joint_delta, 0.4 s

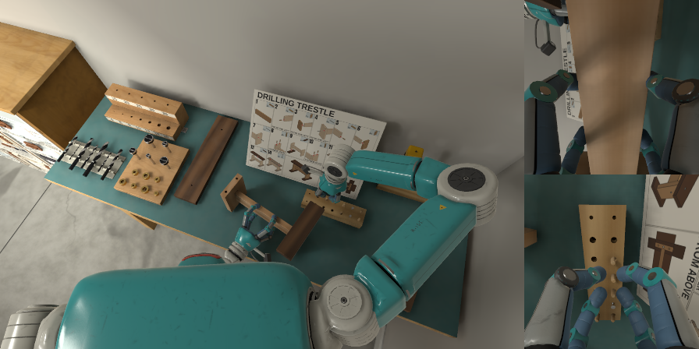R joints 75 74 -98 113 -95 60 -55, 396 -336 104, 0 1 -100, 34 -94 -1, 20, tips 0 -17 123, 17 0 123, 0 17 123, -16 0 123. L joints -3 -2 -57 89 -100 -17 141, 340 -128 81, 77 -64 1, -44 -54 -71, 78, tips 0 48 122, 44 0 123, 0 -43 122, -49 0 122. Torso joints 570. Base. Camera 28 -166 1025, 44 4 -90, -4 -100 -7

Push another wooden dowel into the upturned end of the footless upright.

R470469491469469480508499t500500500i500500500m500500500r500500500 L499500500502501501501485t500456484i440497463m504557462r558496469 B500500500
